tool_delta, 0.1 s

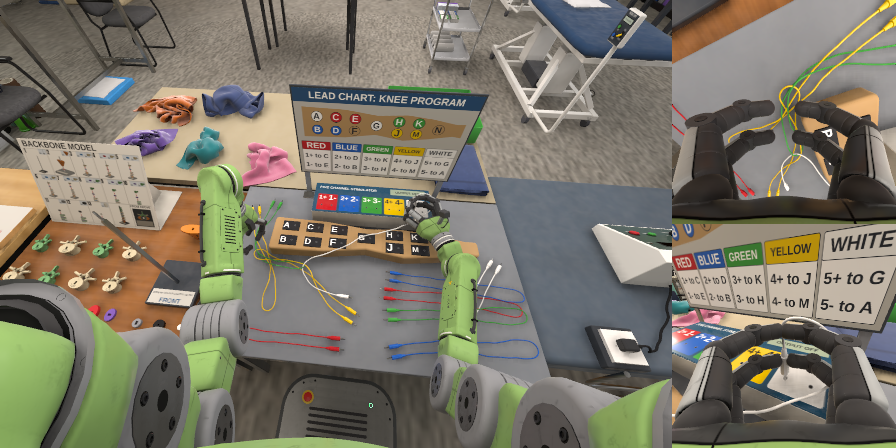R 252 653 554, -32 0 95, 95 0 32, 0, tips 19 -7 132, 18 4 132, -18 10 131, -18 -10 131. L -257 688 418, 0 100 0, 48 0 88, 19, tips 18 18 130, 18 -17 130, -18 -17 130, -18 17 130. Base. Camera 1542, 0 82 58, 100 0 0

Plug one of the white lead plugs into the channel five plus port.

R496500499500500500500t500521482i500471474m500473478r500527478 L500501500500500500501t500500500i500499500m500499500r500501500 B500500500
